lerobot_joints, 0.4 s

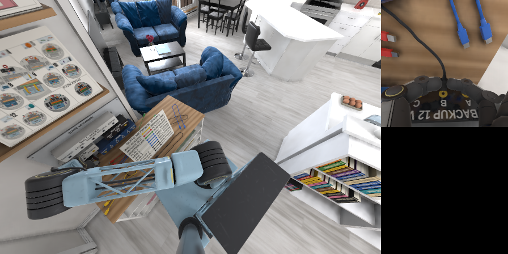R joints -64 78 -33 76 -117 -23 79, 691 577 877, 30 14 -94, -25 97 6, 8, tips 0 -17 158, 30 126 155, 0 14 159, -30 125 156. Torso joints 759. Base. Camera -7 159 1897, 41 -35 -84, -65 -76 0
{"j1.pos": -64.2, "j2.pos": 78.2, "j3.pos": -32.8, "j4.pos": 75.7, "j5.pos": -116.7, "j6.pos": -23.3, "j7.pos": 79.0, "grip.pos": 5, "thumb_x.pos": 0.0, "thumb_y.pos": -17.3, "thumb_z.pos": 157.5, "index_x.pos": 30.3, "index_y.pos": 125.8, "index_z.pos": 155.1, "middle_x.pos": 0.0, "middle_y.pos": 14.2, "middle_z.pos": 159.1, "ring_x.pos": -30.3, "ring_y.pos": 125.3, "ring_z.pos": 156.5, "t1.pos": 759.1, "forward.pos": 0.0, "left.pos": 0.0, "turn_left.pos": 0.0}

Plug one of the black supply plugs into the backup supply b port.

{"j1.pos": -63.7, "j2.pos": 78.8, "j3.pos": -33.1, "j4.pos": 74.3, "j5.pos": -116.6, "j6.pos": -23.6, "j7.pos": 79.1, "grip.pos": 0, "thumb_x.pos": 0.0, "thumb_y.pos": -1.5, "thumb_z.pos": 147.5, "index_x.pos": 30.3, "index_y.pos": 125.9, "index_z.pos": 155.0, "middle_x.pos": 0.0, "middle_y.pos": -9.9, "middle_z.pos": 143.1, "ring_x.pos": -30.3, "ring_y.pos": 125.2, "ring_z.pos": 156.6, "t1.pos": 759.2, "forward.pos": 0.0, "left.pos": 0.0, "turn_left.pos": 0.0}
